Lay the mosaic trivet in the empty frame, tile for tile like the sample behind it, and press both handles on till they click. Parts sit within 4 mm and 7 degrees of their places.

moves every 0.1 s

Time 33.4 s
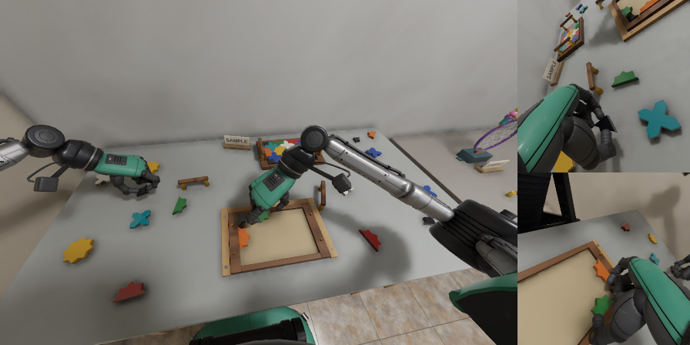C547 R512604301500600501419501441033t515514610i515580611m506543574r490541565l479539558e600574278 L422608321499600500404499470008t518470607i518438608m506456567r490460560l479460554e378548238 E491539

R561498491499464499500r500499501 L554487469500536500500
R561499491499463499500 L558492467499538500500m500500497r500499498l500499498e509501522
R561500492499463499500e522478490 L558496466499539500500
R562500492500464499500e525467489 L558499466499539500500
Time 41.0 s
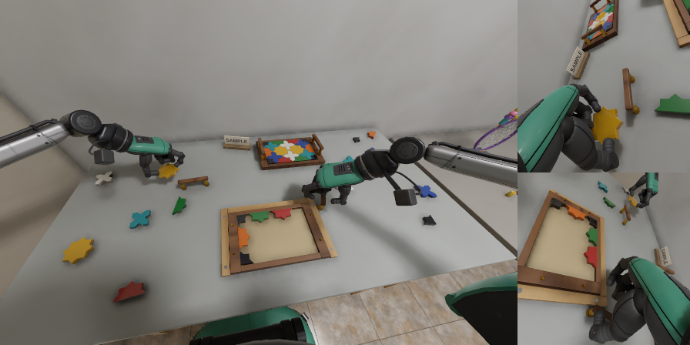C547 R550605314500600500404500527025t516519607i516575608m506544574r490540566l479539560e627537248 L435605337498600500416499445028t517482607i516423608m506456565r490459558l478459553e383548249 E491539

R564498513500527499500t500501499e503461465 L561498464499520499500m500499498r500499498l500499498e503500505
R564499513500527499500 L561500464499520499500
R565499513500526500500 L561500464499520500500
R565500512500526500500 L560500463499520500500m500499499r499499499
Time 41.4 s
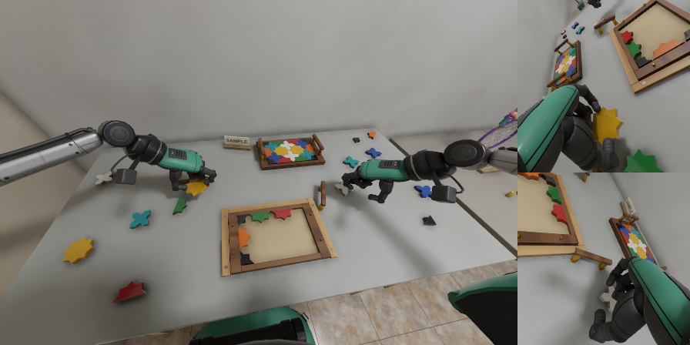C547 R579604320500600500422500563024t516520606i516575608m506544574r490540566l479539559e628522235 L461604321499600500404499473028t517482607i516423608m506455563r490458556l478458551e385549253 E491539

R564500512500526499500 L560500463500519499500e515504521
R564501512500527499500 L560502464500519499500e519505524
R564502512500527499500 L559505464500520500500e525507528
R564503513500526499500 L557508465500519500500e529509528
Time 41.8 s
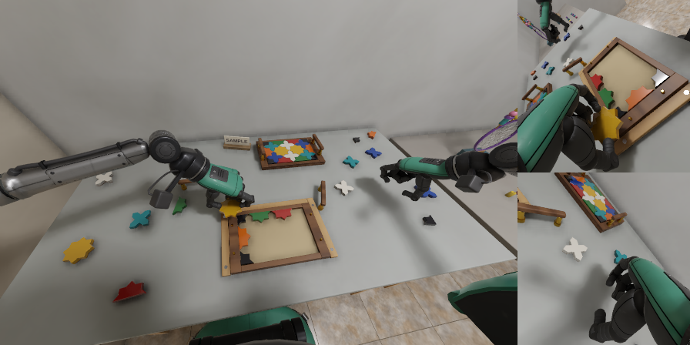C547 R607604325500600500454500589024t516520606i516575608m506544574r490540566l479539559e627517231 L488605306499600501400499502029t517482607i516423608m506455562r490457556l478458551e394551264 E491539

R563507512500526500500 L553510468500517499500e531510526
R561510512500525500500 L541510475499513499500
R556512511500523499500 L527511483499509500500
R543514509500518499500 L514507491500505499500
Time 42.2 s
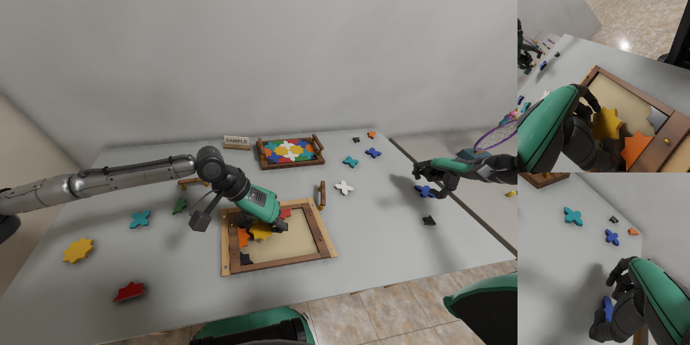C547 R633608330500600499489501599024t516520606i516575608m506544574r490540566l479539559e627519234 L505610294499600500403499523029t517482607i516423608m506455562r490457556l478458551e405555273 E491539

R529514506500513499500
R514509503
R503503501500502499500
hold
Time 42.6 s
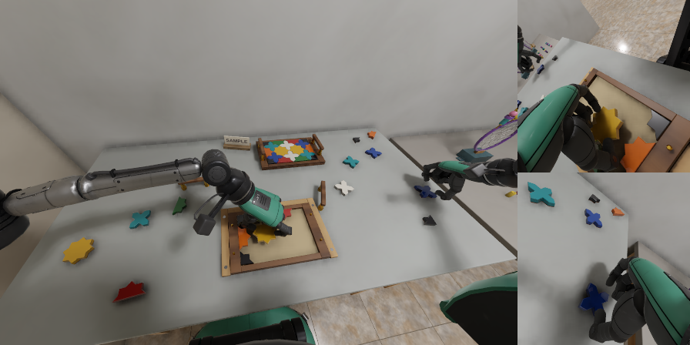C547 R642612331501600499502501600024t516520606i516575608m506544574r490540566l479539559e627521237 L507611294500600501403500524029t517482607i516423608m506455562r490457556l478458551e406556273 E491539

hold
hold
R500500500
R500503500 L499500500500501500500
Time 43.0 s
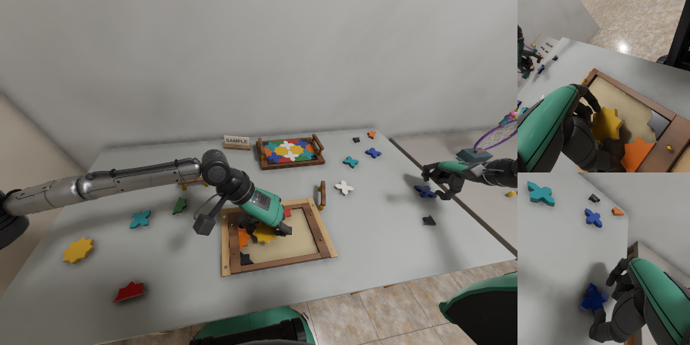C547 R642612331501600499502501600024t516520606i516575608m506544574r490540566l479539559e627521237 L507611294500600501403500524029t517482607i516423608m506455562r490457556l478458551e406556273 E491539

R499509500501499501500 L498501500500503500500
R499512500 L498502499
R500511500 L499503499
R500508500t501504500i501495500 L499505500
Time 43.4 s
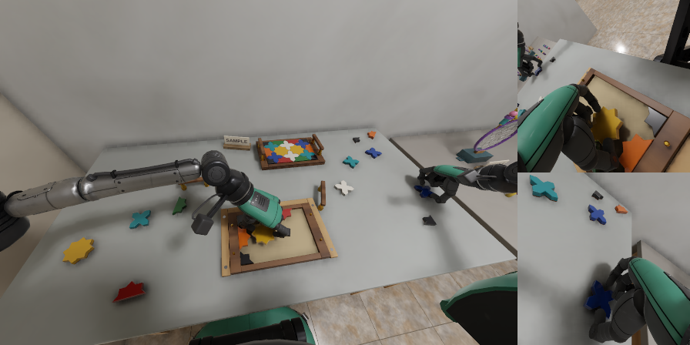C547 R641617331500600500501500600024t516520606i516574608m506544574r490540566l479539559e628524238 L506612294500600500404500527029t517482607i516423608m506455562r490457556l478458551e406557273 E491539

R500505500 L499506500
Ri501495500 L500506500
Ri500495500 L500505500
Rt500502500i500495500 L500503500t499495499i501506499
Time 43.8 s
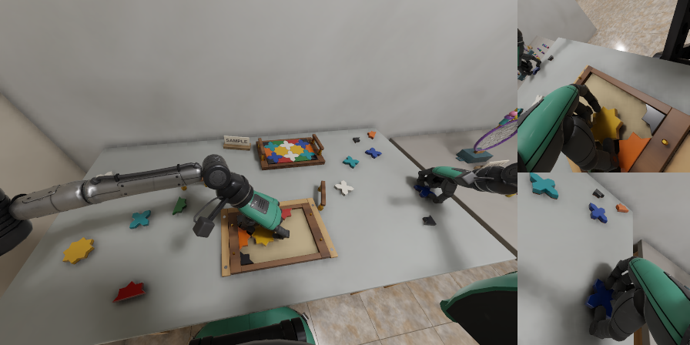C547 R641618332500600500501500600017t517523606i517568608m506544574r490540566l479539559e628524238 L506614294500600500404500527029t517482607i516423608m506455562r490457556l478458551e406558272 E491539

Rt500503500i500495500 Lt501500500i500501500
R500496499t500501500i501498499 L500501500t500501500i500499500
R500490499t500505498i501495497m500500497r500501498l500500498 Lt500502500i499498501
R494484498500497500500t501508497i502492496r500500497 Lt499503502i499497503
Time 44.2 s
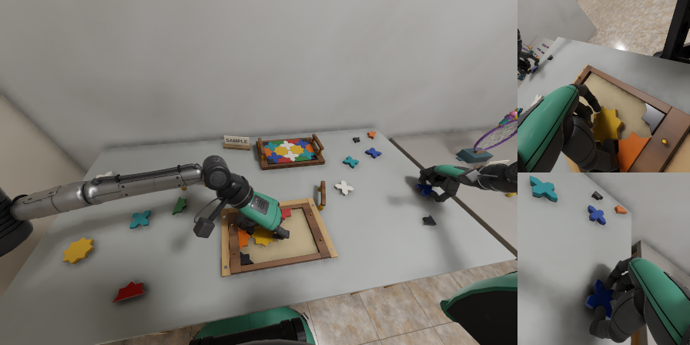C547 R641615331500600500500500600016t517524607i517567608m506544573r490540565l479539558e627523238 L506615294500600500404500527031t516484608i516422609m506455562r490457556l478458551e406558272 E491539

R484481495500492500500t500508497i501491496m500500497l500500497 Lt499504502m500501504r500500503l501502502
R470482490500485500500t501510496i502489495m500500497r500500497 L500495499m500502507r500501503l500501503
R456484485500477500500m500500497r500500497l501501498 L500487499m500501508r500502507l501502506
R446486482500472500500t500510496m500500497l501501498 L494483502500498500500m500501507r500500504l500500504
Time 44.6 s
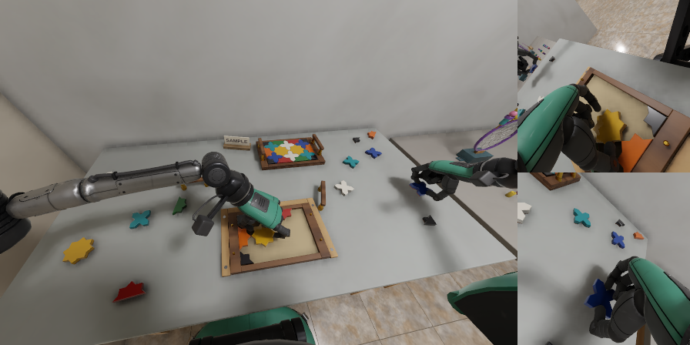C547 R626608327501600500474500596016t518524607i517568608m506544569r491540561l479540556e627519232 L506611294500600501404500526034t516487609i515420611m506456570r490459561l478460555e406557272 E491539

R441488480500470500500m500500497r500500497l500501498 L484485506500493501500m500500505r500501503l500500502
R438491479499469500500 L469487511500485500500t501495497i501504497r500501504l501501503
R437493479499468501500m500500497r499500497l500500498 L455489516500477500500m500500502l501501503e463486470
R437495479500468501500 L444491519500472500500t500495497i500504497e460484462
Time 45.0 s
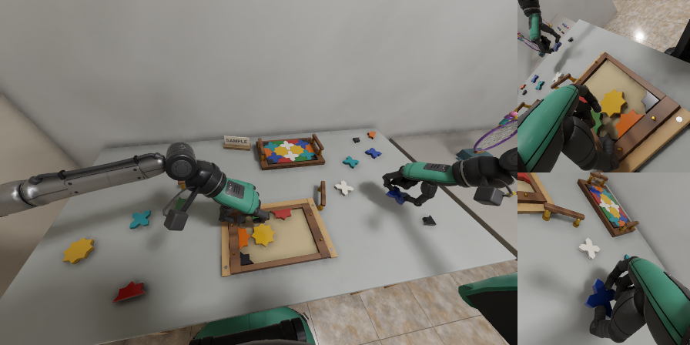C547 R600604318501600500433500574016t517524607i518568608m506544566r490540558l479540553e627520227 L490606299499600501400499500028t516483607i516423608m506457574r490460565l479461559e395553265 E491539

R438498479500468501500m500500497r500501498l500501498 L440493521500469500500t500499500i500500499e462486457
R438500479499468500500 L438495522499468500500t500496499i500504499m500500499l500500499e468488456
R438500480499468500500 L438495523499469500500t500499500i500502500m500499500l501500500
R438500479499468501500m500501499r499501499l500501499 L438497523500469501500t500497499i500503499m500500499l501500500
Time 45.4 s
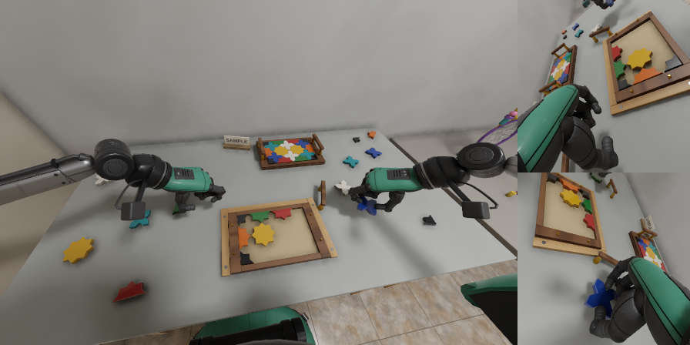C547 R573604309501600500406501535016t517524607i518568608m506544563r491541557l478541552e628523231 L463604309500600500411499454024t516480606i516426607m506456574r490460566l479461559e381547246 E491539

R438500479500468501500 L438500522500469501500t500501500i500499500m500500501l500500501
R439499479500469500500 L438500522500468500500i500499500
R439499480500469500500i501489496r500502499 L438500522500468500500
R439501480500469501500 L438500523500469501500
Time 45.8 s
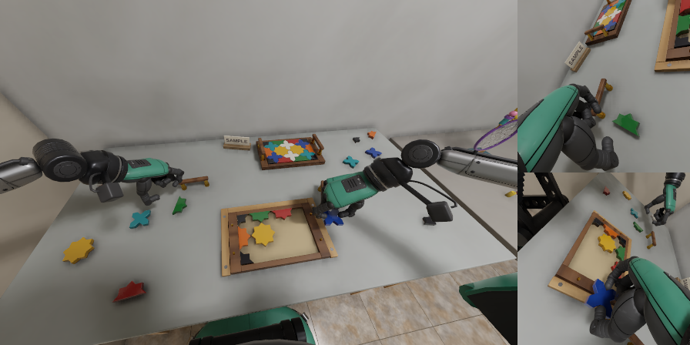C547 R546604300501600500401501488017t517524607i517568608m506545563r490543556l478542551e628535246 L436604319500600499443499418025t516481606i516425607m506457575r490460566l478461560e375544232 E491539

R439502480499469501500 L438500523500469501500
R439504479499469500500 L438501523500468501500
R438505480500469500500 L438502522500468500500
R439506480500470500500e451540554 L438504522500468500500e500497502
